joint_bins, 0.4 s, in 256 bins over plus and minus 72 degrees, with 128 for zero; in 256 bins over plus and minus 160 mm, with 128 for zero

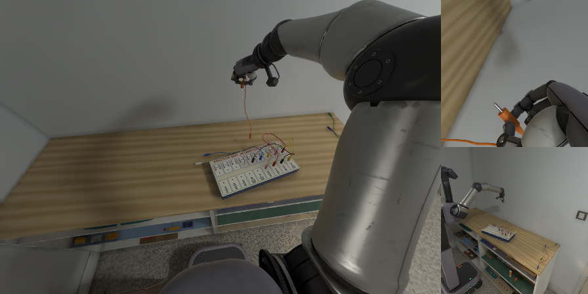R joints 150 9 -1 75 31 -45 -97, 622 -161 391, 38 -18 -91, 42 91 0, 1, tips 15 29 90, 16 47 91, 6 38 53, -8 36 47. Torso joints 789. Base. Head -8 52. Camera 126 -9 675, 61 -9 -79, -14 -99 0

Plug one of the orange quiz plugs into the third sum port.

128 128 128 128 128 128 128 1 128 128 128 128 128 128 128 128 128 128 128 128 128 130 168 128 128 128
